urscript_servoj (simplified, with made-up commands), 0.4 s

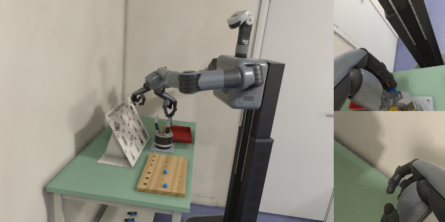R joints -6 68 -9 108 38 -56 47, 527 -479 169, -1 0 -100, 94 -33 -1, 7, tips 17 30 107, 25 63 109, 6 44 75, -13 40 67. L joints 80 23 -75 93 119 -85 -85, 381 -100 228, -1 3 -100, 98 22 0, 7, tips 16 -35 123, 24 -57 125, 6 -59 124, -14 -43 56. Torso joints 760. Base. Camera 691 1313 679, -20 -94 -29, -98 18 8
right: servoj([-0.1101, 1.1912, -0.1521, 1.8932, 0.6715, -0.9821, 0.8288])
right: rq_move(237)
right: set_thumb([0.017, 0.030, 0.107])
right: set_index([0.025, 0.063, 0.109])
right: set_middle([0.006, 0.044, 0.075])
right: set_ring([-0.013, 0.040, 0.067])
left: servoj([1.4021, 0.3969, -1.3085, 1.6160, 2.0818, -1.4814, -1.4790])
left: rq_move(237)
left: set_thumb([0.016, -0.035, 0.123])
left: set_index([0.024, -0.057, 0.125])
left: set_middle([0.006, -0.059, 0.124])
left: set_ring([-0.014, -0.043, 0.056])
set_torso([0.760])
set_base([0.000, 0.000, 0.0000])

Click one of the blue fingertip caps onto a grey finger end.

left: servoj([1.3986, 0.3981, -1.3103, 1.6171, 2.0780, -1.4765, -1.4784])
left: rq_move(255)
left: set_thumb([0.018, -0.045, 0.120])
left: set_index([0.024, -0.052, 0.123])
left: set_middle([0.006, -0.054, 0.121])
left: set_ring([-0.013, -0.042, 0.056])
set_base([0.000, 0.000, 0.0002])
